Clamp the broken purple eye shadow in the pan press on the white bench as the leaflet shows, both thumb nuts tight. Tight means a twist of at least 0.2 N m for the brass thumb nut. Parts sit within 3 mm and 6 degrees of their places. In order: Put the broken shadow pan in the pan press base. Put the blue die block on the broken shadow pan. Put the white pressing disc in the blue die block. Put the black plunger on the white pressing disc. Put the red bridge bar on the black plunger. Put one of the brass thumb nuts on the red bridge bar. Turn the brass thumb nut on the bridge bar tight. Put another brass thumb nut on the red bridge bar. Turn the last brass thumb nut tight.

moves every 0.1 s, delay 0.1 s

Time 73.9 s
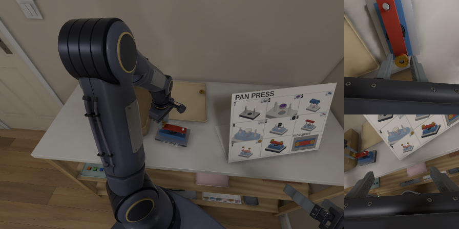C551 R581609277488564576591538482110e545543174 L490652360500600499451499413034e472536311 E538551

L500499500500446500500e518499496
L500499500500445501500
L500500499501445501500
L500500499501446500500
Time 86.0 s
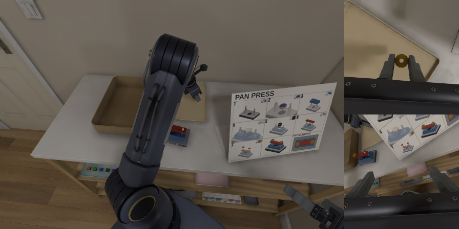C551 R580609277488564576591538482110e544543174 L531652400539591516539500408026e500551329 E538551

L479489450500491500500
L479491450499492500500
L479493451499492500500
L479495451500492500500
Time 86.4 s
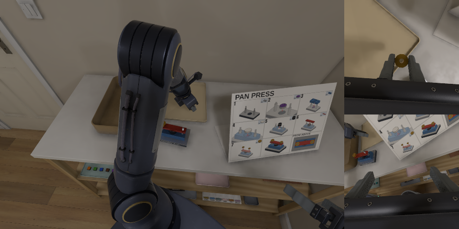C551 R581609277488564576591538482110e545543174 L522648379536591521550500413026e489538314 E538551

L480496451500492500500
L482499457500493500500
L486501465500494500500
L492502480
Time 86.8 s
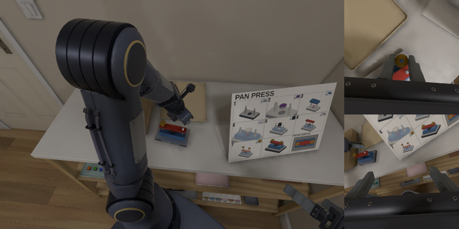C551 R581609277488564576591538482110e545543174 L515646360535590525559500419026e476532300 E538551

hold
L499500500
hold
hold
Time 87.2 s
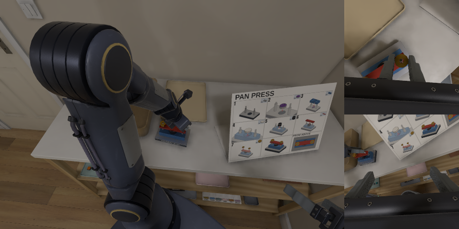C551 R581609277488564576591538482110e545543174 L513647355534591526561500421026e473531297 E538551

L500501500
L499503501500499500500
L499505501
L500506500
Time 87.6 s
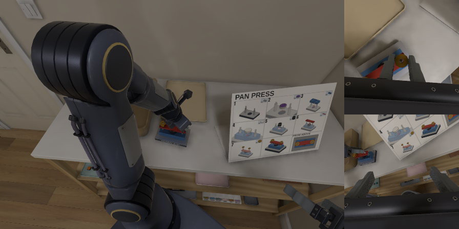C551 R581609277488564576591538482110e545543174 L512648355533591526562500421026e473532298 E538551

L500506499
L499504499
L500502500
hold
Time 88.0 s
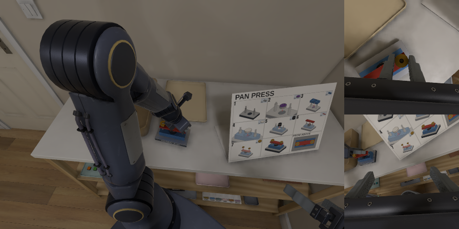C551 R581609277488564576591538482110e545543174 L512650355533591526562500422026e473532300 E538551

hold
hold
L500501500500500500514
hold
hold
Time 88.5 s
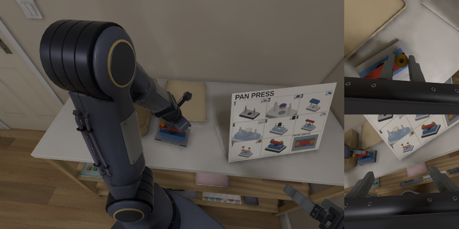C551 R581609277488564576591538482110e545543174 L513650355533591526562500422026e473532301 E538551

hold
hold
L499499499
L499500499498500503480
L499501499494500508500
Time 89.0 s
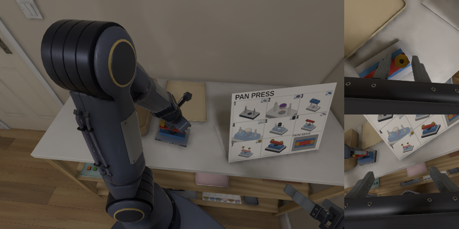C551 R581609277488564576591538482110e545543174 L512650355533591526562500422040e473532301 E538551

L500501499491500511500
L500500499490500512500
L499500499490500513500
L498500499491500513500
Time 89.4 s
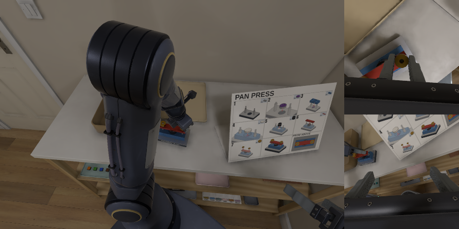C551 R580609277488564576591538482110e545543174 L512651355521597516562499422026e490533298 E538551

L498500499491500512500
L498500499491500511500
L498500499494500508500
hold
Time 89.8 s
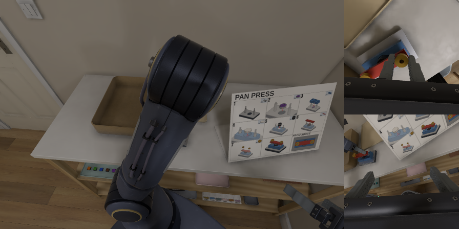C551 R580609277488564576591538482110e544543174 L512651354503600502562500422026e506538297 E538551

L499500499499500501500
hold
hold
hold
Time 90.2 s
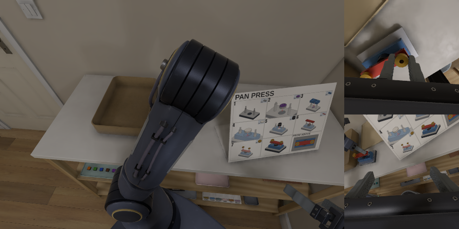C551 R580609277488564576591538482110e544543174 L512651354500600500562500422026e509539297 E538551

L499500499500523500500
L499500499500546500500
L499500499500555500500
L499500500500557500500
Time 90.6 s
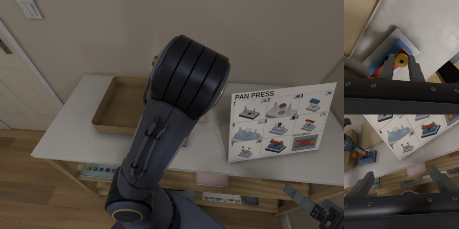C551 R580609277488564576591538482110e544543174 L512651354500600500536500407026e504538299 E538551

L499500500500557499500
L499500500500556499500
L499500500500556500500
L499500500500557500500
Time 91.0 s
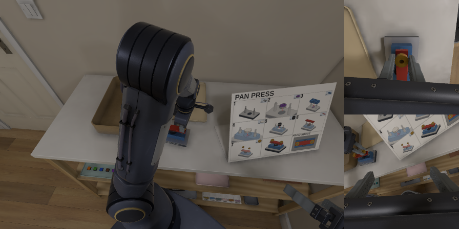C551 R580609277488564576591538482110e545543174 L512651354500600500456500410026e493535304 E538551

L499500500500557500500
L499500500500557500500
L499500500500556500500
L499500500500557500500
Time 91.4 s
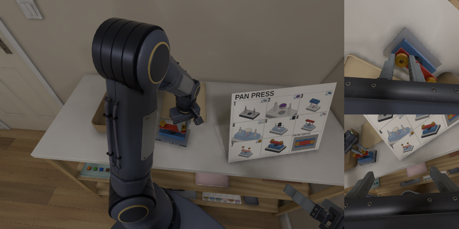C551 R580609277488564576591538482110e545543174 L512651354500600500404500471026e484535308 E538551

L499500500500557500500
L500500500500556500500
L500499500500557500500
L500499500500557500500
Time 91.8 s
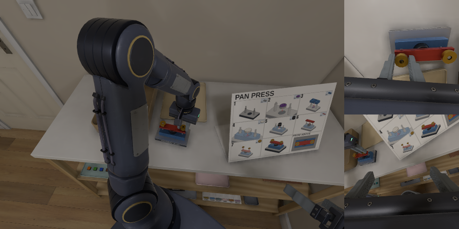C551 R581609277488564576591538482110e545543174 L512651354500600500413500549026e478536311 E538551

L500499500500557500500
L500499500500557500500
L500499500500557500500
L500499500500557500500
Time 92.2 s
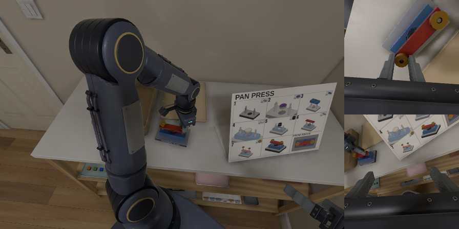C551 R581609277488564576591538482110e545543174 L512651354500600500476500597026e474537314 E538551

L500499500500557500500e496501504
L500499500500558500500
L500499500500558500500
L500499500500557500500
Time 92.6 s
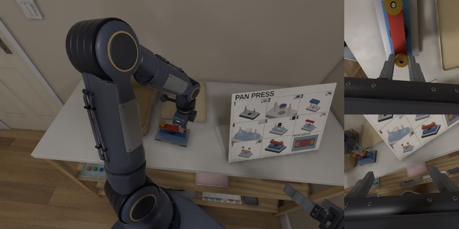C551 R581609277488564576591538482110e545543174 L512651354500600500555500583026e471538316 E538551

L500499499500556500500
L500499499500557500500
L500499499500558500500
L500499499500557500500
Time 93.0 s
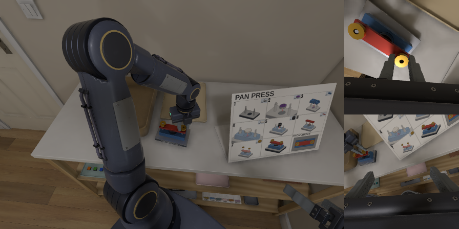C551 R581609277488564576591538482110e545543174 L512651354500600500599500517026e469539318 E538551

L500499499500557500500
L499499499500552500500
L499499499500534500500
L499499499500514500500
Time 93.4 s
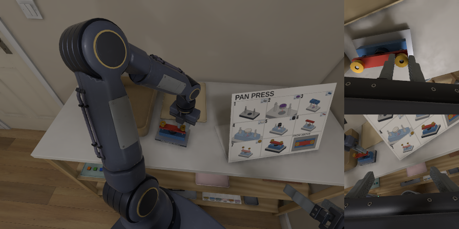C551 R581609277488564576591538482110e545543174 L512651354500600500581500442026e466540319 E538551

hold
L499499499500500500500
hold
L499499499500500500510
L499499499500500500508
hold
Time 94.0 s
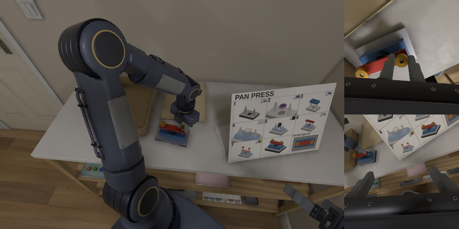C551 R580610277488564576591538482110e545543174 L512651354500600500573500432026e465540319 E538551

hold
L500499500500496500500
L500499500500477500500
L500499500500456500500
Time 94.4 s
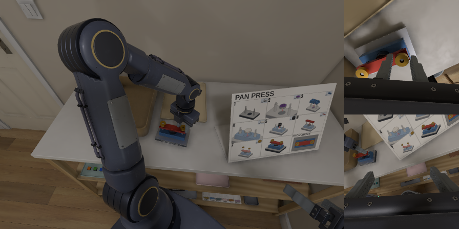C551 R581609277488564576591538482110e545543174 L512651354500600500574500433034e465540319 E538551

L500499499500444500500
L500500499500442500500
L500500499500442500500
L500500499500442500500e509497494
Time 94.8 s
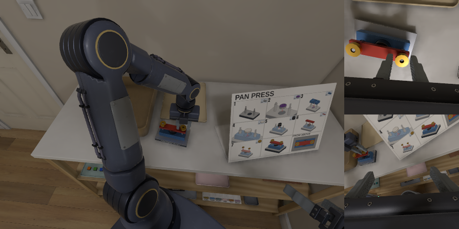C551 R581610277488564576591538482110e545543174 L512651354500600500600500498034e467539318 E538551

L499499500500443500500
L500499499500442500500
L500499500500443500500
L499500499500443501500
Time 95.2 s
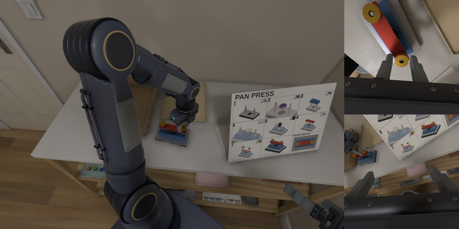C551 R581609277488564576591538482110e545543174 L512651354500600500569500573034e470538316 E538551

L499500500500442501500
L500500499500442500500
L500499499500441500500
L499499499500442500500
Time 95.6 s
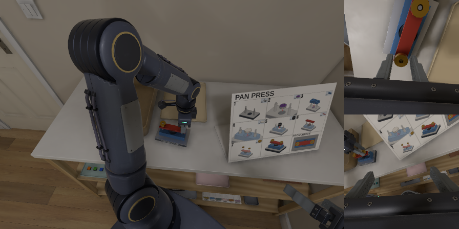C551 R581609277488564576591538482110e545543174 L512651355500600500494500600034e474537314 E538551

L500499500500442500500e513497493
L500500499500443500500
L500500499500443500500
L499500499500443500500
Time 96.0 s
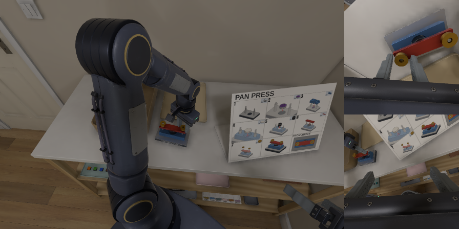C551 R581609277488564576591538482110e545543174 L512651354500600500422500562034e478536312 E538551

L499499500500443500500
L500499500500443500500
L500500500500443500500
L500500499500443500500
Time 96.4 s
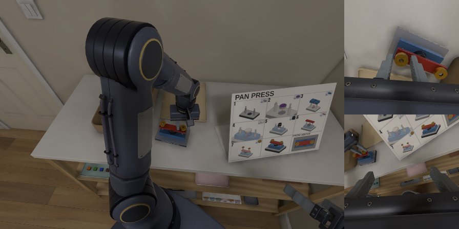C551 R581609277488564576591538482110e545543174 L512651354500600500401500484034e483535309 E538551

L499499499500443500500
L499499499500442500500
L499500499500442500500e526502488
L500500499500441500500
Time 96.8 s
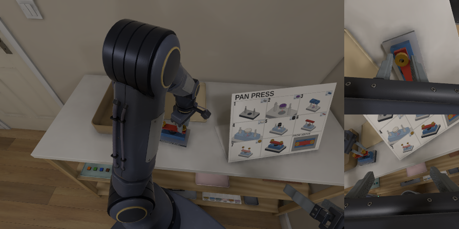C551 R581609277488564576591538482110e545543174 L512651354500600500444500417034e490535305 E538551

L500499500500442501500
L500499500500443500500
L500500500500443500500
L499500499500443500500
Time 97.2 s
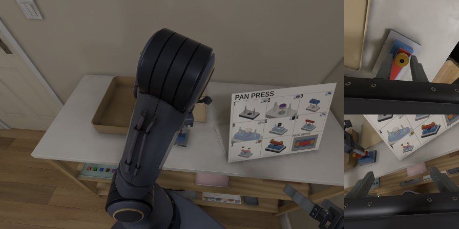C551 R580610277488564576591538482110e545543174 L512651355500600500524500403034e502537300 E538551

L499500500500443500500
L499500499500446500500
L500500500500465500500
L500499500500486500500
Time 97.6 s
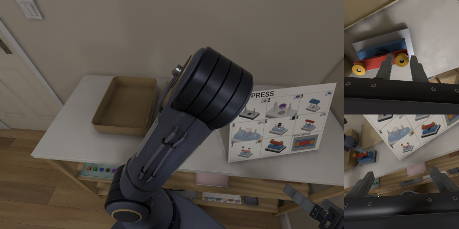C551 R580610277488564576591538482110e545543174 L512651354500600500587499450034e514542295 E538551

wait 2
L499500499
hold
L499500499500501500486
hold
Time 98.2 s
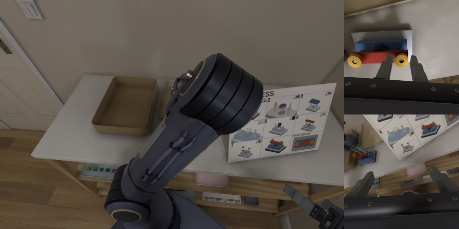C551 R580610277488564576591538482110e545543174 L512651354500600500592499461034e516543295 E538551

hold
hold
hold
hold
L499499500501512500500
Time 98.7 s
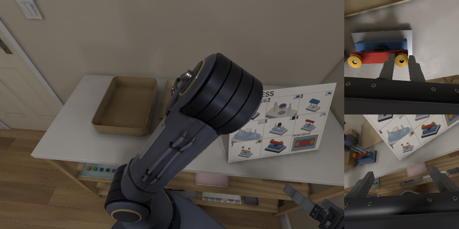C551 R580610277488564576591538482110e545543174 L512651354500600500592500461027e516543295 E538551

L499500500500534500500
L499500500500551500500
L499500500500557500500
L499500500500557500500
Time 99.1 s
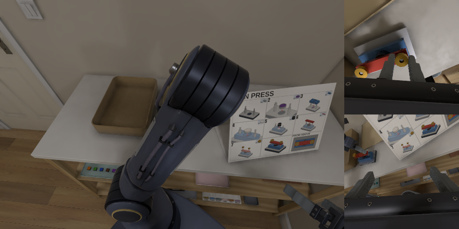C551 R580610277488564576591538482110e545543174 L512651354500600500568500427027e510540297 E538551

L499500500500558499500
L500500500500557499500
L500500500500558500500
L499500500500557500500
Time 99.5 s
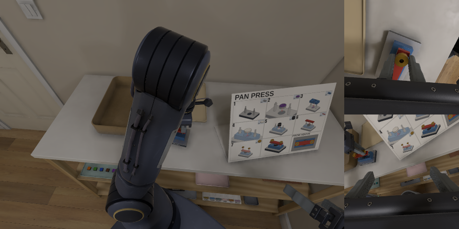C551 R580610277488564576591538482110e545543174 L512651354500600500492500400027e498536302 E538551

L499500500499558500500
L499500500499557500500
L500500500500557500500
L500499500500557499500
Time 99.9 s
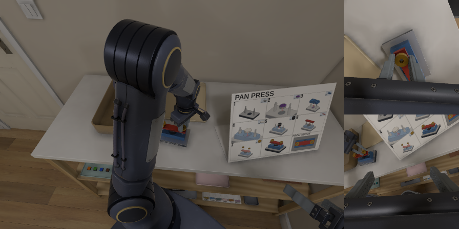C551 R580610277488564576591538482110e545543174 L512651354499600500421499438027e488535307 E538551

L500499500500558499500
L499500500500557500500
L499500500500558500500
L500500500500557500500
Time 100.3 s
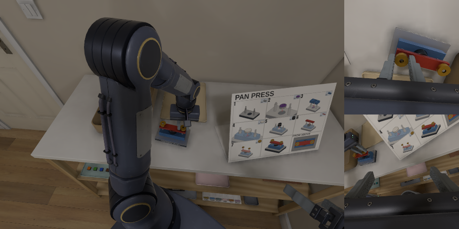C551 R581609277488564576591538482110e545543174 L512651354500600500401500517027e481536310 E538551

L500499500500558500500
L500499500500557500500
L500499500500557500500
L499499500500557500500
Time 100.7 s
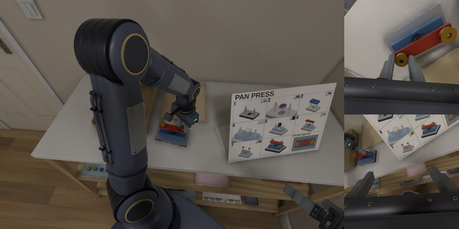C551 R581609277488564576591538482110e545543174 L512651354500600500446500584026e476537313 E538551

L499499500500558500500
L499499500500558500500
L500499500500558500500
L500500500500559500500
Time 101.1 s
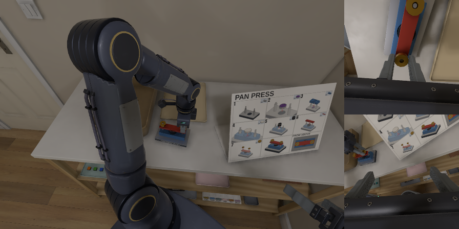C551 R581609277488564576591538482110e545543174 L512651354500600500524500597026e472538316 E538551

L500500500500558500500
L500500500500557500500
L499500500500558500500
L499500500500557500500
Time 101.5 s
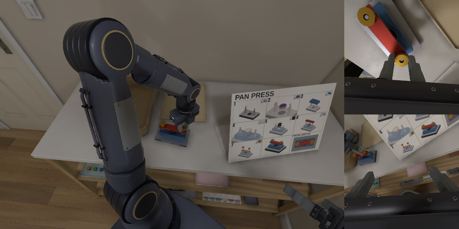C551 R581609277488564576591538482110e545543174 L512651354500600500588500547026e469539318 E538551

L499499500500558500500e497502502
L500499500500557500500
L500499500500557500500
L500499500500546500500
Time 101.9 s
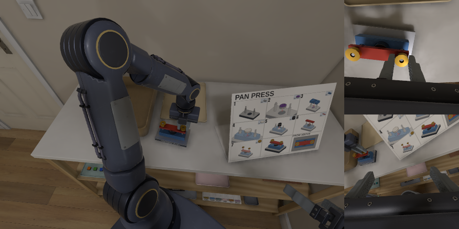C551 R580609277488564576591538482110e545543174 L512651354500600500595500467026e467539319 E538551

L500499500500524500500
L500499500500507500500
hold
hold
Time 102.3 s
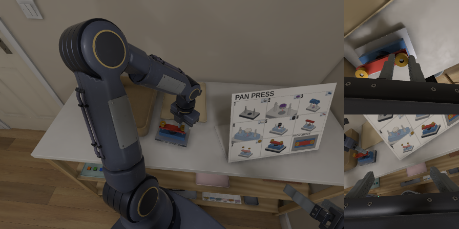C551 R581609277488564576591538482110e545543174 L512651354500600500573500432027e466540320 E538551

L500499500500499500510
L500499500500499500508
hold
hold
hold
